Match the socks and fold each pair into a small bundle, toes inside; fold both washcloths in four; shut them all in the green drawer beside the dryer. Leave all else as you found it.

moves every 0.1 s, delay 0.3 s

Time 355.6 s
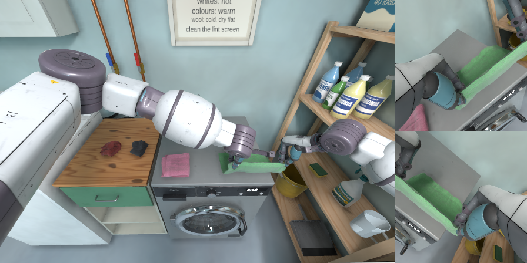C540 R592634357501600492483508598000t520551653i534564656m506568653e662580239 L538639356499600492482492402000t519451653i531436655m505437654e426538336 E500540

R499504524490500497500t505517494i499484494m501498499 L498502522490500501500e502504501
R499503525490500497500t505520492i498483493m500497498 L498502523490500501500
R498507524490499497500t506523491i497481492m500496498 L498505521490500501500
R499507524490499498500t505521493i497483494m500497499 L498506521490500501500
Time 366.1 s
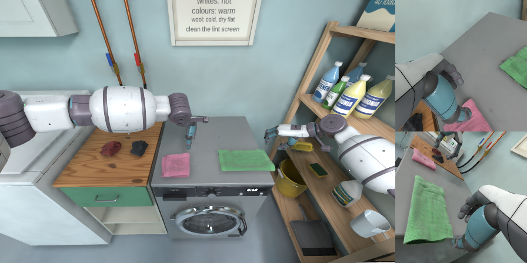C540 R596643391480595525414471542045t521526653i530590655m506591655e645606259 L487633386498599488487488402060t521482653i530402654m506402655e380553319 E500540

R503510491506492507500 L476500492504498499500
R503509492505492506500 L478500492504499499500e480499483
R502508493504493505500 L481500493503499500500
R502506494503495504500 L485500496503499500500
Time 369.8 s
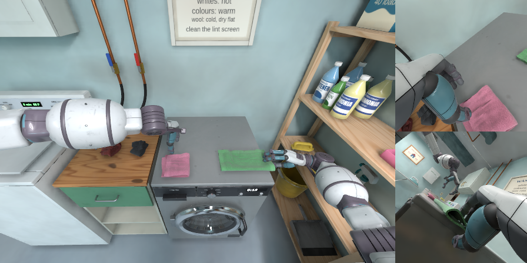C540 R593668382422558525440420500045t521526653i530590655m506591655e619626273 L468633379500600500491500400060t521482653i530402654m506402655e362554305 E500540

R500503500
hold
hold
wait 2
R500501499
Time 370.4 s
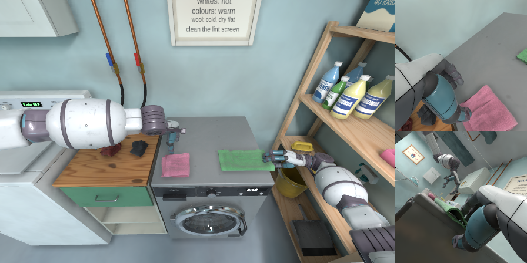C540 R593669382422558525440420500045t521526653i530590655m506591655e619626274 L468633379500600500491500400060t521482653i530402655m506402655e362555305 E500540

R500502499
R500502500
hold
hold
hold
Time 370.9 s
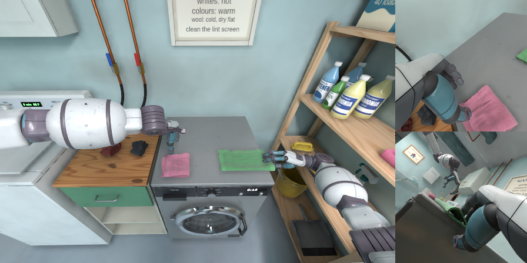C540 R593669382422558525440420500045t521526653i530591655m506591655e619626274 L468633379500600500491500400060t521482653i530402654m506402655e362555305 E500540

R502501500
R504501500
R506500500
R506500500i500499500
R506500500
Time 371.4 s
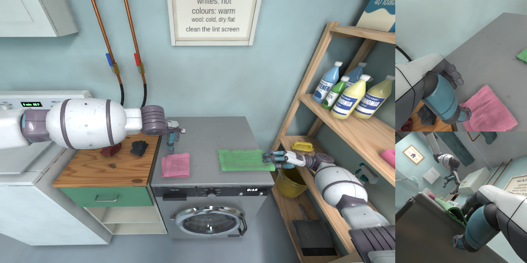C540 R594669382422558525440420500045t521526653i530591655m506591655e619626274 L468633379500600500491500400060t521482653i530402654m506402655e362555305 E500540

R505500500
R504500500i500498499
hold
hold
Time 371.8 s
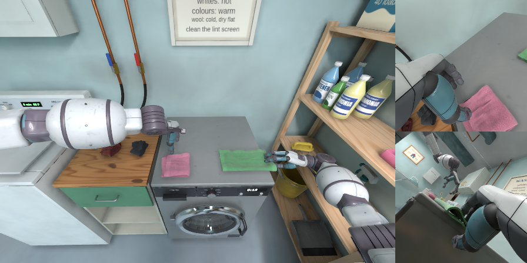C540 R596670382422558525440420500045t521525653i530591655m506591655e619625275 L468633379500600500491500400060t521482653i530402655m506402655e362555305 E500540

hold
hold
R499498500t500503500m500497500
R499496500t500506500i500497501m500494500
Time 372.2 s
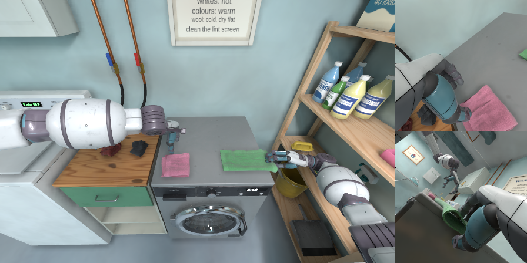C540 R597670382422558525440420500045t521525653i530590654m506591655e619625276 L468633379500600500491500400060t521482653i530402655m506402655e362555305 E500540

R499495500
R499496500t500505500i500496501m500494500
R498496500t500505500i500494500m500494500
R498496500t500505500i500493500m500494500
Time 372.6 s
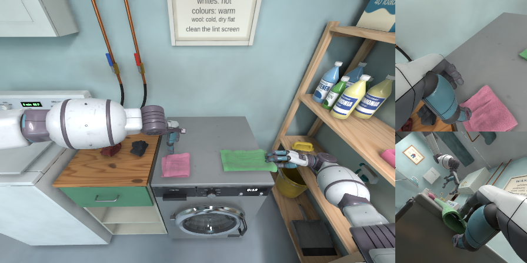C540 R596669382423558525440420500038t521529653i530588655m506587655e619625275 L468633379500600500491500400060t521482653i530402654m506402655e362555305 E500540

R498496500t500505500i500493500m500494500
R498496500t500504500i500493500m500494500
R498496500t500505500i500493500m500494500
R498496500t500505500i500493500m500494500
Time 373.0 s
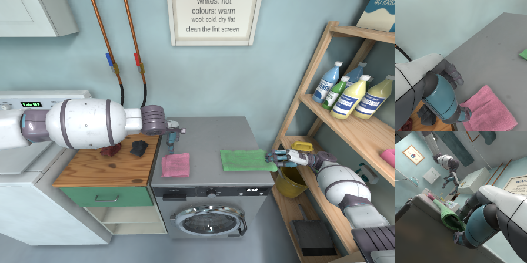C540 R596667382423558525440420500026t521535653i530582655m506580655e620625274 L468633379500600500491500400060t521482653i530402654m506402655e362555305 E500540

R498496500t500505499i500493499m500494499
R498496500t500506499i500492499m500494499
R498496500i500493499m500494499
R498497500i500494500m500495500
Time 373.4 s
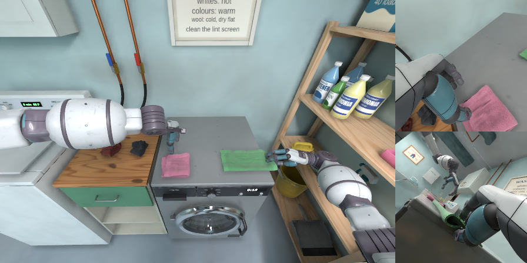C540 R595665382423558525440420500014t522540654i530574655m506573655e620626273 L468633379500600500491500400060t521482653i530402655m506402655e362554305 E500540

R498497500t499504500i500493500m500495500
R498497500t500505500i500493499m500495500
R498498500t500502499i500492498m500494499
R498498500t500510498i500491497m500496499
